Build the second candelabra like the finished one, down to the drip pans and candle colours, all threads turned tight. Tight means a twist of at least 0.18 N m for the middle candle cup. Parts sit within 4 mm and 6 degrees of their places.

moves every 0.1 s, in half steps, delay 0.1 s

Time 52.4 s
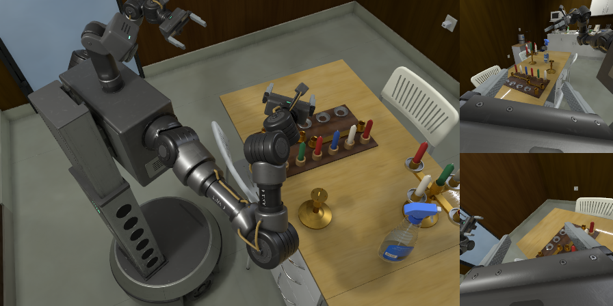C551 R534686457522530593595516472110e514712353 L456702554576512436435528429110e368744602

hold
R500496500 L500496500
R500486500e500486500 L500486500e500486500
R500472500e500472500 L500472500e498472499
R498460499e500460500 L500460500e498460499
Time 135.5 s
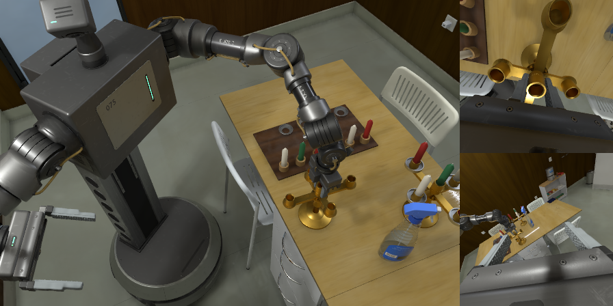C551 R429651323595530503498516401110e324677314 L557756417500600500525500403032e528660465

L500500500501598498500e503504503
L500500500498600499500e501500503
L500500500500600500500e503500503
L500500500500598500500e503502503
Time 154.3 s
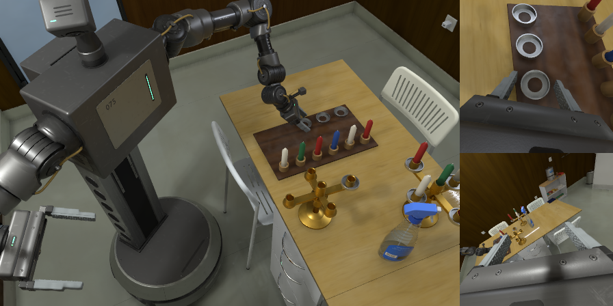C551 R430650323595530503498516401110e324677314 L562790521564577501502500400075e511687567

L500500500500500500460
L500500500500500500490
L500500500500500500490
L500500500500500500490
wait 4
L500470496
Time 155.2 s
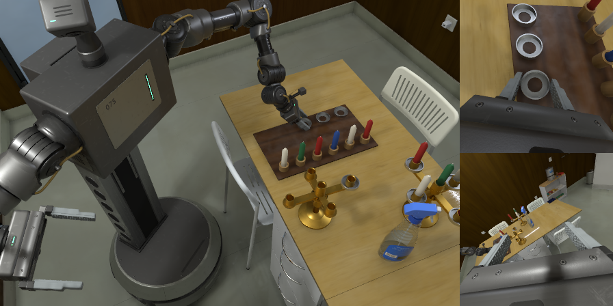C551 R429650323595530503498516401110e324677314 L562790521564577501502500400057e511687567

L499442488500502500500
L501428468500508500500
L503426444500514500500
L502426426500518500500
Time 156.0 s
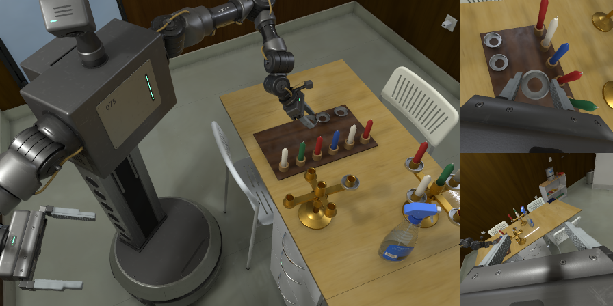C551 R430651323595530503498516401110e324677314 L563763498563577489483500401057e514679566

L501432413500520500500
L502436411500518500500
L502438407500518500500
L502444405500520500500
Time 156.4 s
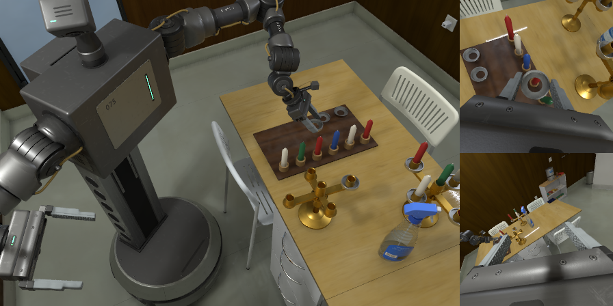C551 R429650323595530503498516401110e324677314 L563748480561576480469500405057e522674555

L501450402502520501500
L501456398500520500500
L501462398500520500500e529474423
L501468393500520500500
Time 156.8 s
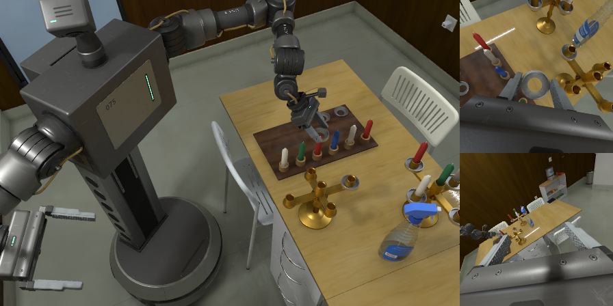C551 R429650323595530503498516401110e324677314 L563738458558577472455500410057e530669540

L502476392500520500500
L500488391498520499500
L500496391498520499500
L500502391500520500500
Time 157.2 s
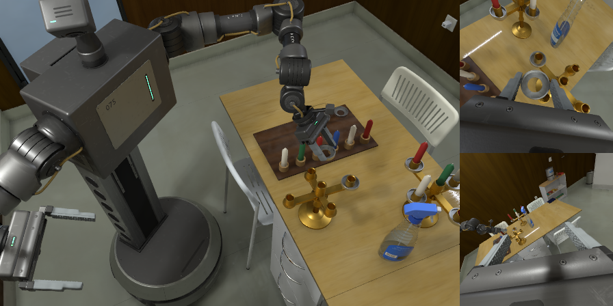C551 R429651323595530503498516401110e324677314 L564734435553577463443500418057e535666522

L502506392500520500500e508504418
L502508392500520500500e503506418
L500512395498518499500e502510422
L499524408498518499500
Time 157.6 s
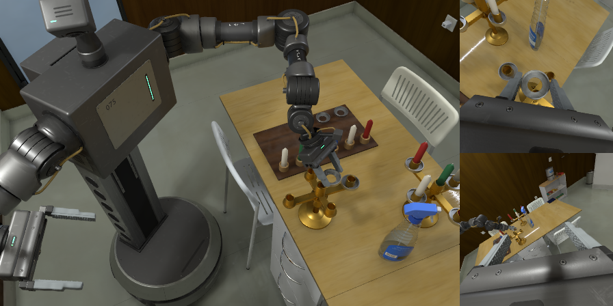C551 R429651323595530503498516401110e324677314 L564735411547577456431501427057e537668504

L499538432498516499500
L500550461
L501552487
L502534501500500500500
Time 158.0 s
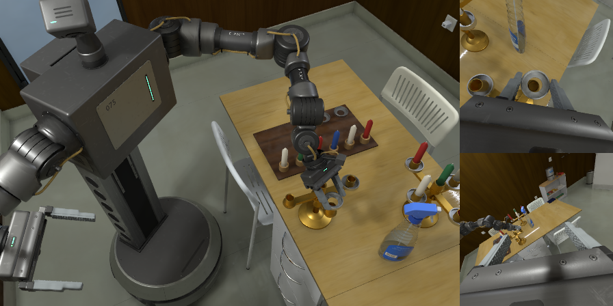C551 R429651322595530503498516401110e324677314 L564744398543577452425500434057e536673492

L501512503
hold
hold
hold
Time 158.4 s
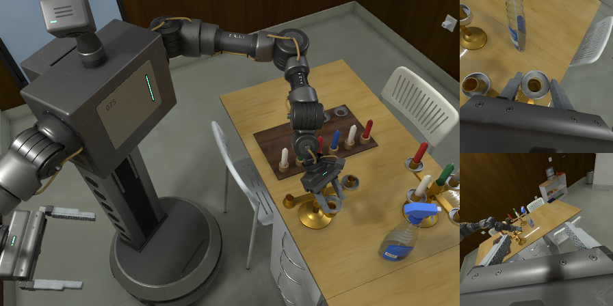C551 R429650323595530503498516401110e324677314 L564747398543577452425500434057e535676492

hold
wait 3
L497498501
hold
hold
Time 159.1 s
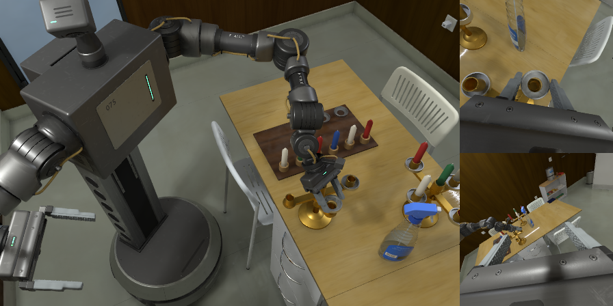C551 R429651323595530503498516401110e324677314 L564747398543577452425500434057e535676492

L500500500
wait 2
L500504500
L500506500
L500508500
L500510500
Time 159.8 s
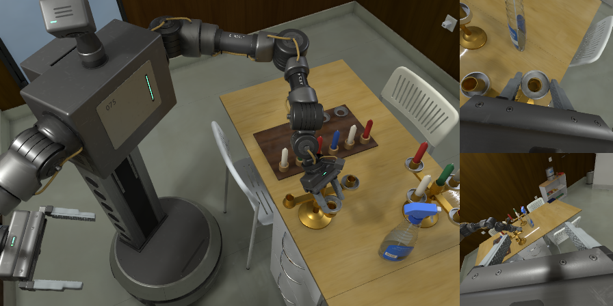C551 R429650323595530503498516401110e324677314 L564747398543577452425500434057e535676492

L499512502
L499512502
hold
L500502500
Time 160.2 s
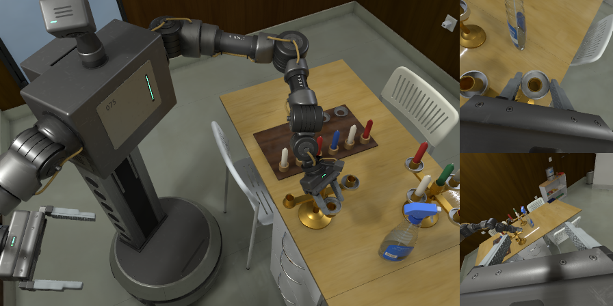C551 R429650323595530503498516401110e324677314 L564750398543577452425500434057e535678492

hold
hold
L500510500
L500522500
L500526500
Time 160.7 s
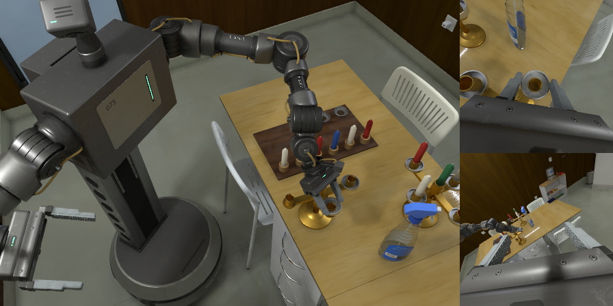C551 R429650323595530503498516401110e324677314 L564751398543577452425500434057e535679491

L501524503
L499518502
L500510500500500500513
L500504500
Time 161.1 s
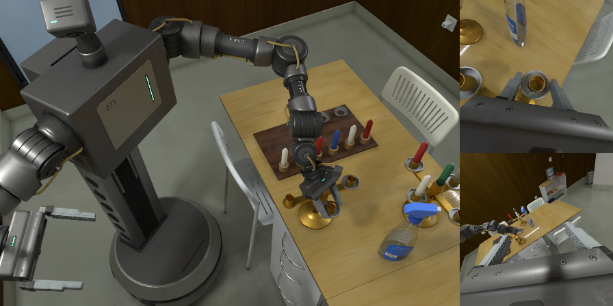C551 R430650323595530503498516401110e324677314 L564756398543577452425500434057e535682491

hold
hold
hold
hold
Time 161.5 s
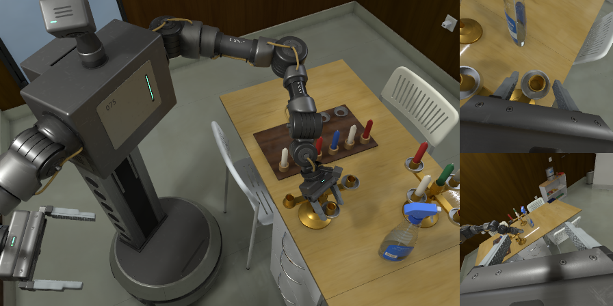C551 R430651323595530503498516401110e324677314 L564757398542577452425500434070e535682491

L500470504
L501440512
L506428536500492500500
L509438565500482500504
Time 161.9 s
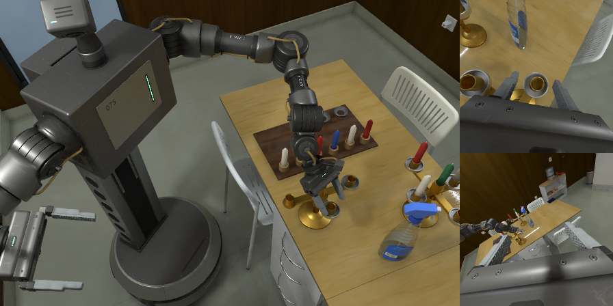C551 R430651323595530503498516401110e324677314 L564749400543577452425500433070e535678493

L514454592500478500500e508464567
L517470606500476500500e506474577
L518478613500476500500e499478581
L517478610500476500500
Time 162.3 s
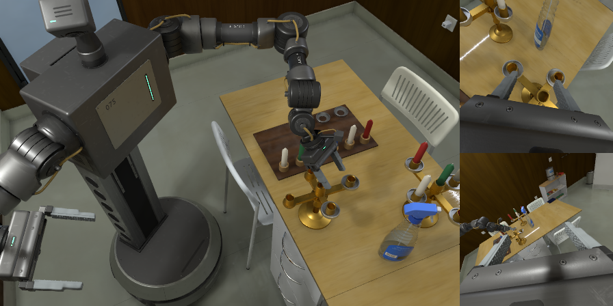C551 R429650323595530503498516401110e324677314 L567740420550576460437500422074e537671506

L516482612502476501500
L516486612502476501500
L518494613500476500500
L518504613500476500500
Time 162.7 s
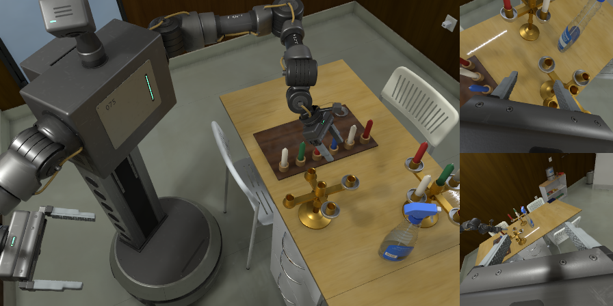C551 R429651323595530503498516401110e324677314 L571736444557577469452500412074e535668524

L517514615500476500500
L514520613502476501500e475504572
L515528609502476501500e473506567
L515534609500476500500e468510569
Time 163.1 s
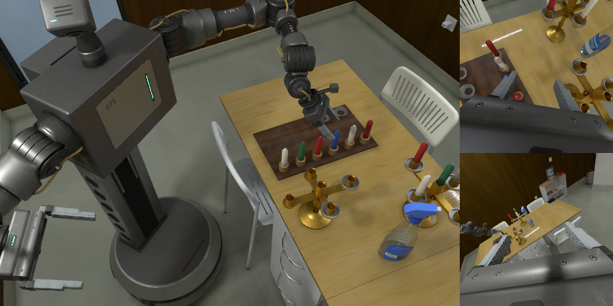C551 R430650323595530503498516401110e324677314 L574739468561577480468500405074e530669540

L514542607500476500500
L513548604500476500500
L512554601500476500500
L513558600500476500500
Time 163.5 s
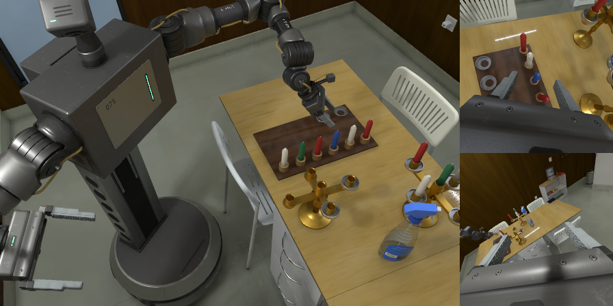C551 R429650323595530503498516401110e324677314 L577749491563577491486500401074e523672554

L512560597500476500500
L511560594501478498500
L512560597501478498500
L511560594500476500500
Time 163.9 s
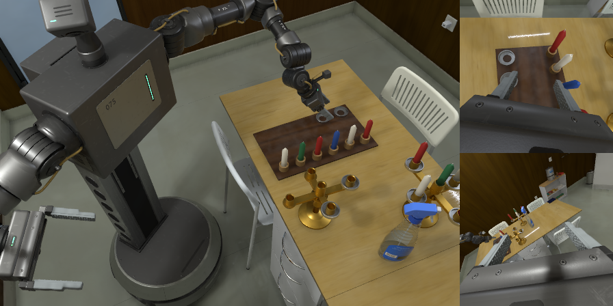C551 R429650323595530503498516401110e324677314 L580762512564577502503500400074e516677563

L510560581500478500500
L507562564500482500500e500512500
L503560538500488500500
L502554516500494500500
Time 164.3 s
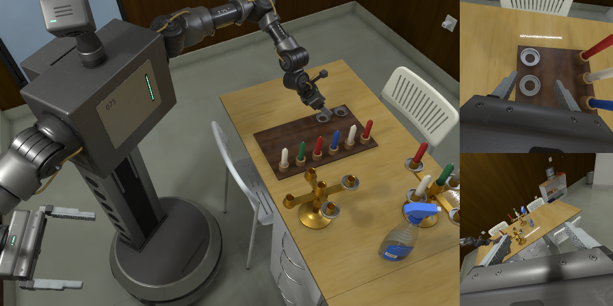C551 R429650323595530503498516401110e324677314 L582775528563577512518500402074e514680566

L499534506
L500510500
hold
hold
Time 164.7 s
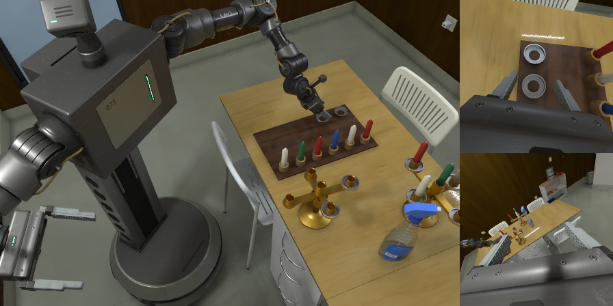C551 R430650323595530503498516401110e324677314 L582781529563577513520500402074e515683563

hold
L500500500
L500510500
L500526500
L500534500
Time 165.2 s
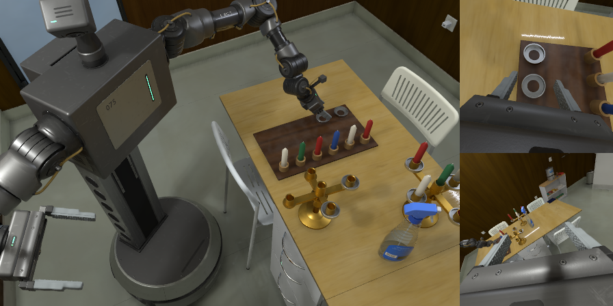C551 R429650323595530503498516401110e324677314 L582781529563577513520500402074e515683563

L499534502
L498526499
L497518501
L500510500
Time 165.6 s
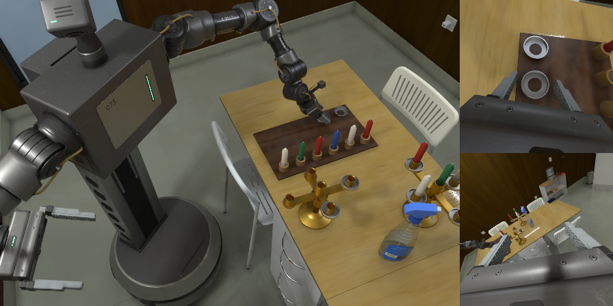C551 R430650323595530503498516401110e324677314 L582788529563577513520500402074e516687560

hold
hold
L500500500500500500460
L500498500500500500460
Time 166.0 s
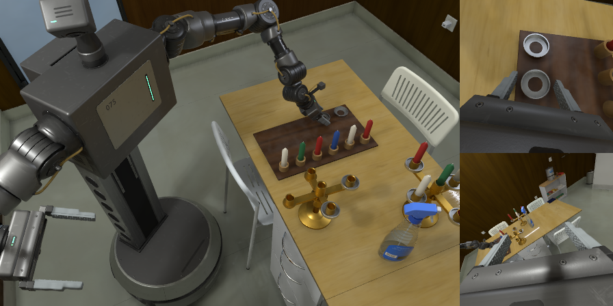C551 R430650323595530503498516401110e324677314 L582790529563577513520500402074e517688560

L500498500500500500460
L500500500500500500460
L500500500500500500490
L500500500500500500490
L500500500500500500490
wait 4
L498470499
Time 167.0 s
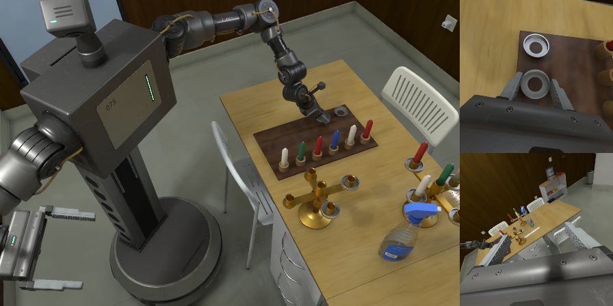C551 R429650323595530503498516401110e324677314 L582790529563577513520500402056e517688560

L499440497
L499416488
L494410473500504500500
L491410450500510500500
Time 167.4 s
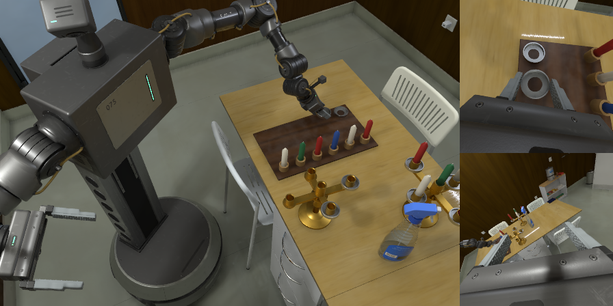C551 R430650323595530503498516401110e324677314 L582779528563577512519500402056e515683564

L489418432500516500500
L487432416500520500500e517476481
L485446404500520500500
L484456397500520500500
